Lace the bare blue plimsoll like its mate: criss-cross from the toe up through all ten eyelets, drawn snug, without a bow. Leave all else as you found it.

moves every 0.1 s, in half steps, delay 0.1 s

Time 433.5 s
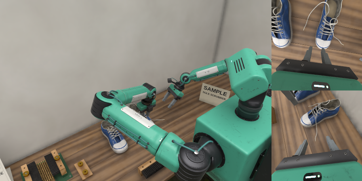C536 R549739533444579476461500592067e665657536 L512733501492599509584502555037e470642423

R486588470500502502500e460546502 L447504493487532495504
R489570478 L446512497487532495500
R494550483500502500500 L448526496486532493503
R498524490 L448546495489530494500
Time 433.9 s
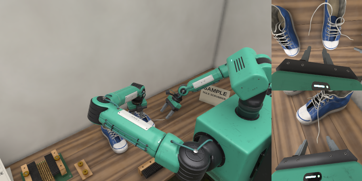C536 R546757528443579477463500593067e658665536 L500736500498600500595502533044e467646419

R499504496 L448566495491526496500
L454584495493518497500
L467588499496512499500
L477574499498508498500
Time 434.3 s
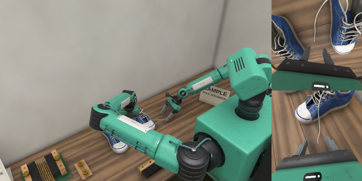C536 R545759527443579477463500593067e656666536 L489751499501600493599500516044e466656420

L485550499500506498500
L491524498
L497506496500500502500
hold
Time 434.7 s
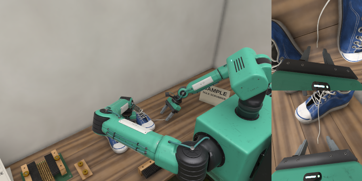C536 R546759527443579477463500593067e656666536 L486761500502600492599499512044e468665421

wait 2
R500498498
L500498498500500500482
L501504496
L503512493500500500471
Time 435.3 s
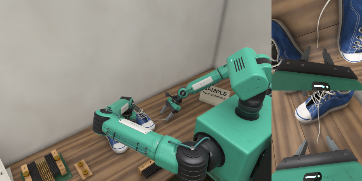C536 R545759527443579477463500593067e656666536 L486761499501600492599500512043e468664421

L503518493
L501518496
L501516496
L502512498
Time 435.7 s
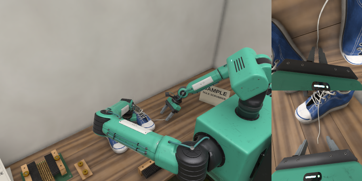C536 R545759527443579477463500593067e656666536 L487765499501600491599500513014e468667422

L500506498
hold
hold
L500500498500500500486
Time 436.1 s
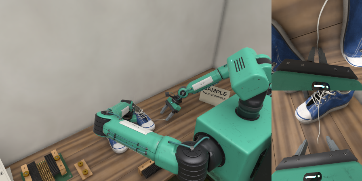C536 R546759527443579477463500593067e656666536 L487767498501600491599500512014e469668422

hold
hold
hold
hold
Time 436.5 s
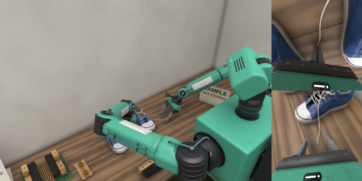C536 R545759527443579477463500593067e656666536 L487767498501600491599500513002e468668422

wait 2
R500504498500500500474
R498510498500500500460
R497514496500500500460
R497514496502500500469
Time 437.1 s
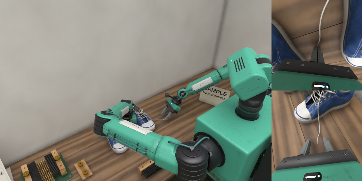C536 R545761527443579477463501593034e656667536 L487767498501600491599500512002e468668422

R500516498
R500518498
hold
R500502498
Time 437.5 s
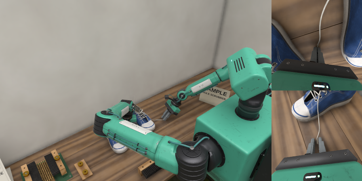C536 R545765527443579477463500593013e655670536 L487767498501600491599500512002e469668422

hold
R502498498500500500486
hold
hold
hold
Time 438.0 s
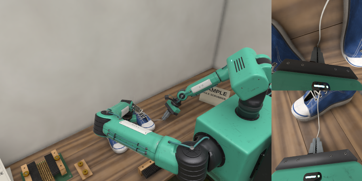C536 R545765527443579477463500593002e655670536 L487767498501600491599500512002e469668422

hold
hold
R500478498 L502476498
R500454498 L502448498
R501432504 L502416498
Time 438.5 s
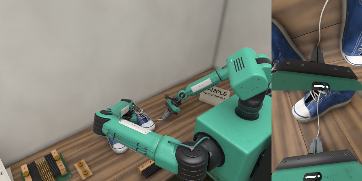C536 R545762527443579477463500593001e655669536 L487763499501600491599500512002e468667421

R500420512500498502500 L499400496502502500500
R501432533498492502500 L491406498505510497500
R500454551498488500500 L480424500507520496500e487462478
R499474564498488500500e496518499 L472454502511528494500e486480472
